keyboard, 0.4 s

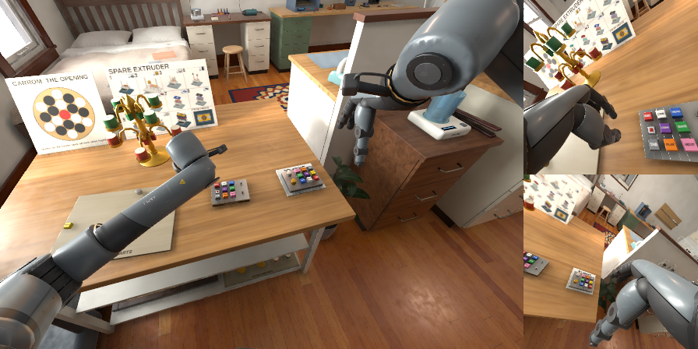R 183 263 351, 0 100 0, 7 0 100, 96, tips 17 -13 122, 29 106 123, 6 107 125, -18 107 121. L -213 518 469, 5 100 -5, 60 -7 -80, 9, tips 17 -29 124, 25 -65 125, 6 -44 75, -13 -40 67. Camera 1404, 0 72 69, 100 0 0

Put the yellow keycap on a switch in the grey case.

L> a78 r4 s26 i1 q15 j1
